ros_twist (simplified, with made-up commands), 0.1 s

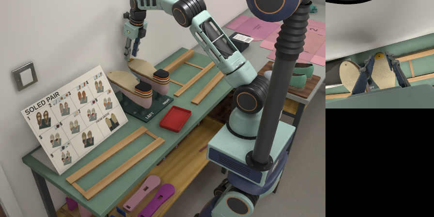R 700 -124 196, 25 0 -97, 0 -100 0, 42. Base. Camera -278 934 1006, 47 -63 -62, -80 -60 0

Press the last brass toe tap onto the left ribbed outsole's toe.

twist: {linear: {x: -0.087, y: -0.130, z: 0.022}, angular: {x: 0.00, y: 0.00, z: 0.00}}
gripper: {position: 0.042}
cmd_vel: {linear: {x: 0.000, y: 0.000}, angular: {z: 0.00}}
